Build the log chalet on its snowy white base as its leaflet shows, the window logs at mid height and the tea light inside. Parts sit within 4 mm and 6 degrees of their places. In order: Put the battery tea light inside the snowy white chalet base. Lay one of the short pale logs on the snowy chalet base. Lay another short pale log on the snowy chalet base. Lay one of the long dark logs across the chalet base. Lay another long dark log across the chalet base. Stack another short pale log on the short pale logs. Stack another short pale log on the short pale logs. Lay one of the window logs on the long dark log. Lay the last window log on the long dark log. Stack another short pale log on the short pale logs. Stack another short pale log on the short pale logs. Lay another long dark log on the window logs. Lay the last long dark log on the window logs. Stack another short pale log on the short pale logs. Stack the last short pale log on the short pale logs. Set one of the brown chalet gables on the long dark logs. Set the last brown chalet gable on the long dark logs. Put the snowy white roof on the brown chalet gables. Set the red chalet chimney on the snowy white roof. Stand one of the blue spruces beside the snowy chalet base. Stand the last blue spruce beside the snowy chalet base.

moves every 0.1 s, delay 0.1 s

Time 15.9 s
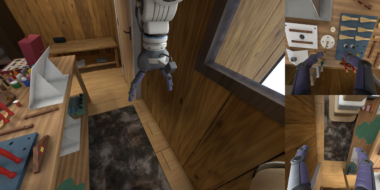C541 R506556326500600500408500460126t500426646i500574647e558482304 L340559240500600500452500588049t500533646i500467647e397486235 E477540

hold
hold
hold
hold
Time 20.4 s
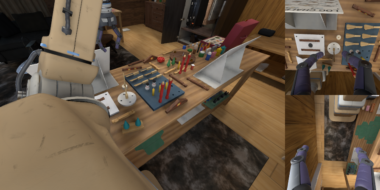C546 R594555244500600500442500582126t500426646i500574647e584481188 L455555394496600502580502560049t500533646i500467647e474484336 E555545

L440500512502506504500
L440501511502506505500
L440501511502505505500
L442501511502505505500
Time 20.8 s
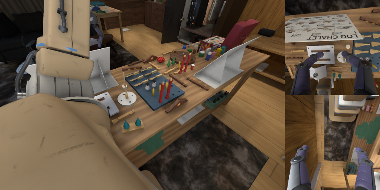C546 R594555244500600500442500582126t500426646i500574647e584481188 L430555399491599504585505553049t500533646i500467647e460488342 E555545

L448501510501505504500
L460501507501503503500
L474500504501502502500
L488499501501501502500
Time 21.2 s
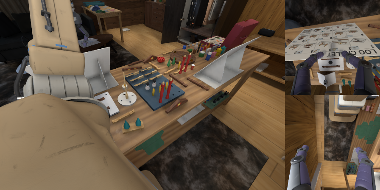C546 R595555244500600500442500582126t500426646i500574647e584481188 L411555403487599506587508548049t500533646i500467647e443494344 E555545

L497500499
hold
hold
hold
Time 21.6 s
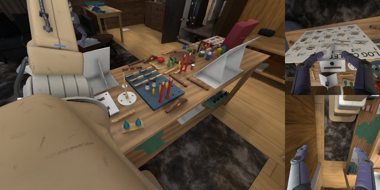C546 R595555244500600500442500582126t500426646i500574647e584481188 L409555404486599506587509548049t500533646i500467647e440495344 E555545

hold
L501500498
hold
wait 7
L508501497500503500500
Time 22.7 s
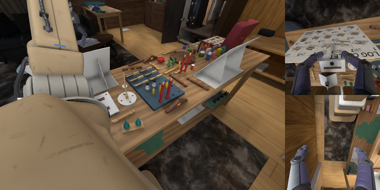C546 R595555244500600500442500582126t500426646i500574647e584481188 L409555404486599506587509548049t500533646i500467647e440495344 E555545

L519501496499507499500
L534500495497513498500
L546500495496517497500
L554501494496521497500e530490497
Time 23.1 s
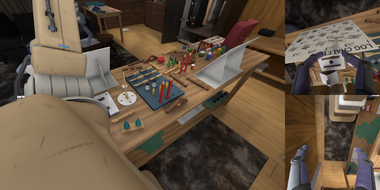C546 R595555244500600500442500582126t500426646i500574647e584481188 L419555403488599505593509536049t500533646i500467647e445493345 E555545

L560501493496523497500e533488494
L562501493496523496500e528490493
L560501494497523496500
L558503494497523495500
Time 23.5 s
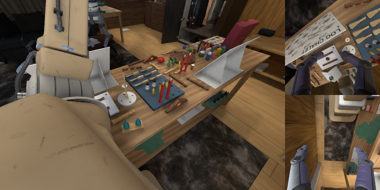C546 R595555244500600500442500582126t500426646i500574647e584481188 L443555402493600503600506505049t500533646i500467647e459489343 E555545

L553507494497521495500e516500498
L541519495498516496500e519504501
L529532496499511497500
L516547497500506498500
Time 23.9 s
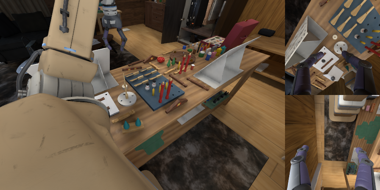C546 R594555244500600500442500582126t500426646i500574647e584481188 L463560401499600500597501478049t500533646i500467647e468490343 E555545

L506557498
L500561499
L498562499
L499561498
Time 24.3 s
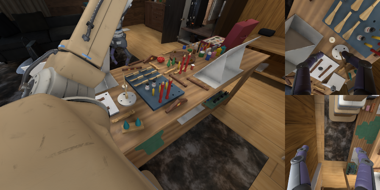C546 R594555244500600500442500582126t500426646i500574647e584481188 L466583401500600500597500474049t500533646i500467647e480500347 E555545

L499561498
L499556498
L500548499
L500534499
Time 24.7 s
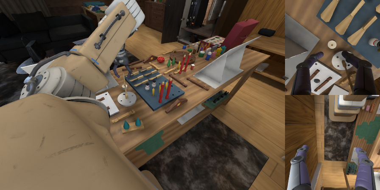C546 R594555244500600500442500582126t500426646i500574647e584481188 L466607401500600500597500474049t500533646i500467647e484515353 E555545

L500521498
L500509498
hold
hold
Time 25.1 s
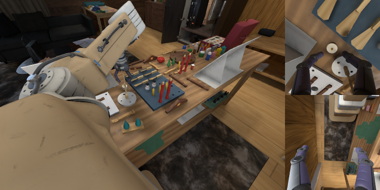C546 R594555244500600500442500582126t500426646i500574647e584481188 L466615401500600500597500474049t500533646i500467647e485522355 E555545

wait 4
L500500500
hold
hold
hold
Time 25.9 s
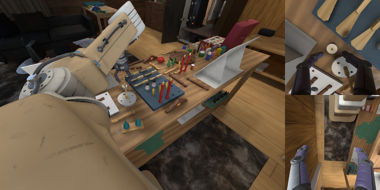C546 R594555244500600500442500582126t500426646i500574647e584481188 L466615401500600500597500474049t500533646i500467647e485522355 E555545

L499506498
L499512499
L498519499499500500500
L498523499
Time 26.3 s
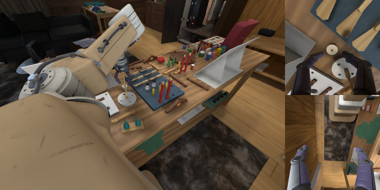C546 R594555244500600500442500582126t500426646i500574647e584481188 L466618401500600500597500474049t500533646i500467647e485523355 E555545

L499520499
L500512499
L500506498
L500502498
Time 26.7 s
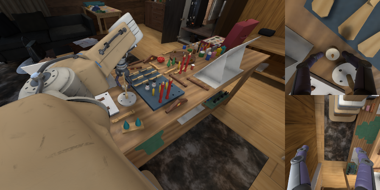C546 R594555244500600500442500582126t500426646i500574647e584481188 L466625401500600499597500474049t500533646i500467647e483529357 E555545

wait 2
Lt500490500i500505500
hold
Lt500495500i500505500
Lt500497500i500505500
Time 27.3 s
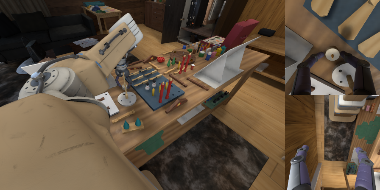C546 R594555244500600500442500582126t500426646i500574647e584481188 L466625401500600499597500474040t500527646i500470647e483529357 E555545

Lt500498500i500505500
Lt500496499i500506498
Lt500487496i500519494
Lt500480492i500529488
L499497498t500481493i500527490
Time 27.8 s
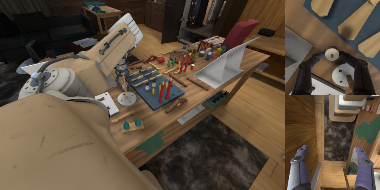C546 R594555244500600500442500582126t500426646i500574647e584481188 L466625401500600499597500474033t500524646i500474646e483529357 E555545

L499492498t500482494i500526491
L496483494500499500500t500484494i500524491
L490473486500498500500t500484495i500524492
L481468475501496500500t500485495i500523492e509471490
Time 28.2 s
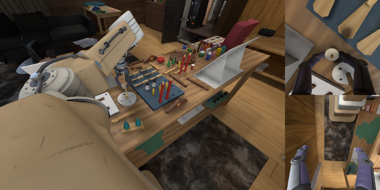C546 R594555244500600500442500582126t500426646i500574647e584481188 L465622400500600499597500475031t500523645i500475646e484527356 E555545

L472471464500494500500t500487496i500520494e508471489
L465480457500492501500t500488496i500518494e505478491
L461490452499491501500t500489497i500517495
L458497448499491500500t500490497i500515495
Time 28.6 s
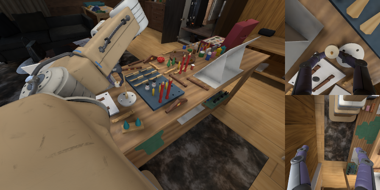C546 R594555244500600500442500582126t500426646i500574647e584481188 L455610388500600501598500482029t500522645i500476646e488516352 E555545

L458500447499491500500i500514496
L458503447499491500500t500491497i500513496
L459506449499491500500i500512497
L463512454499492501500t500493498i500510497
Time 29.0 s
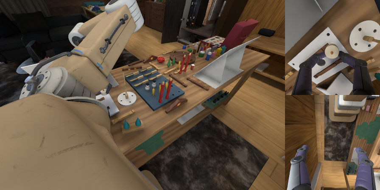C546 R594555244500600500442500582126t500426646i500574647e584481188 L438610367500600501600500495029t500522646i500476646e483515354 E555545

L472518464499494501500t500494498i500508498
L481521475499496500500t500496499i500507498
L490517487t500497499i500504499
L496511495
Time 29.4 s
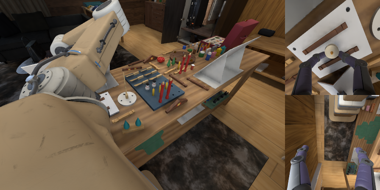C546 R595555244500600500442500582126t500426646i500574647e584481188 L427616352500600501600500504030t500522646i500476646e472521358 E555545

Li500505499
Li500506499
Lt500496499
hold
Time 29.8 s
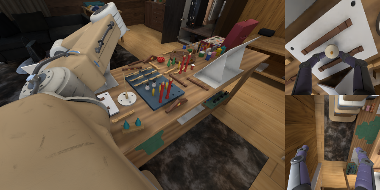C546 R595555244500600500442500582126t500426646i500574647e584481188 L426618351500600500600500504031t500523646i500475646e470522359 E555545

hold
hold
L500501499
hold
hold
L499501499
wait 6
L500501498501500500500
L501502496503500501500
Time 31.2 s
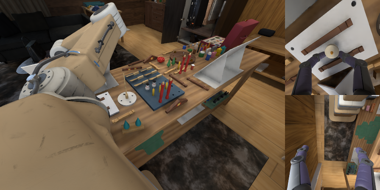C546 R595555244500600500442500582126t500426646i500574647e584481188 L425619351500600500600500504031t500523646i500475647e470522359 E555545

L501503494506500501500
L501504493508500501500
L501505494507500501500
L500505495505500501500
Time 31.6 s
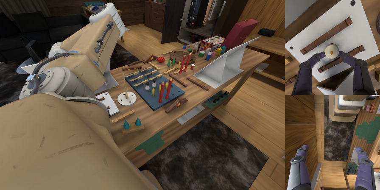C546 R595555244500600500442500582126t500426646i500574647e584481188 L426619350499600507600501504031t500523646i500475647e468523359 E555545

L500505497503500500500
L500505498
L500506499
L500506499
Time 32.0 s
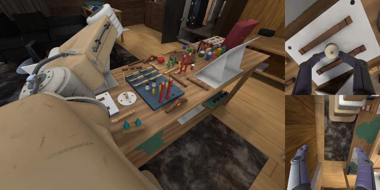C546 R595555244500600500442500582126t500426646i500574647e584481188 L426621349498599512600501505031t500523646i500475647e466524360 E555545

L500506499
L499505499
L500501499i500507498
Lt500495499i500508498
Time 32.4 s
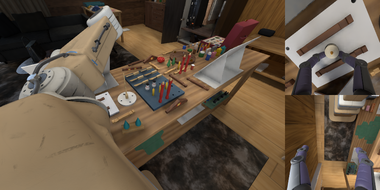C546 R595555244500600500442500582126t500426646i500574647e584481189 L426623350498599512600501505031t500523646i500475646e466525360 E555545

L500501499
hold
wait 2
Li500506499
Lt500498500i500503500
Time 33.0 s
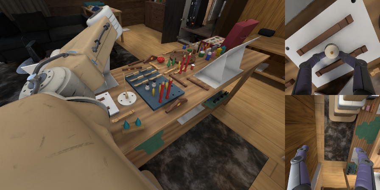C546 R595555244500600500442500582126t500426646i500574647e584481189 L426623349498599512600501505030t500523646i500476646e466525360 E555545

Lt500501500i500499500
Lt500503500i500497500
Lt500505500i500495500
Lt500508500i500493500
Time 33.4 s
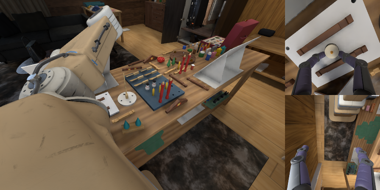C546 R595555244500600500442500582126t500426646i500574647e584481188 L426623349498599512600501505034t500524646i500474647e466525360 E555545

Lt500509500i500493500
Lt500508500i500494500
Lt500506500i500496500
L500496499t500502500i500499500
